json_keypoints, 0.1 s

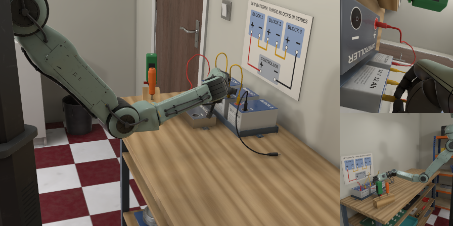R 773 -393 976, 77 -51 -38, 60 77 19, 0, tips 19 46 128, 25 64 131, 8 54 76, -13 51 67. Base. Camera -733 -627 1530, 87 27 -40, 32 -95 4
{"arm": {"points": [680.2, -331.9, 1021.5, 766.9, -400.9, 974.2, 779.0, -385.4, 978.0], "thumb": [18.8, 46.2, 127.9], "index": [25.3, 63.8, 130.7], "middle": [8.4, 53.7, 75.6], "ring": [-13.5, 51.5, 67.1]}, "base": [0.0, 0.0, 0.000]}

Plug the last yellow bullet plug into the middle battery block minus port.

{"arm": {"points": [681.1, -333.3, 1021.7, 767.5, -402.3, 974.0, 779.6, -386.8, 977.7], "thumb": [25.7, 67.8, 114.1], "index": [29.4, 42.6, 116.1], "middle": [8.4, 53.7, 75.5]}}
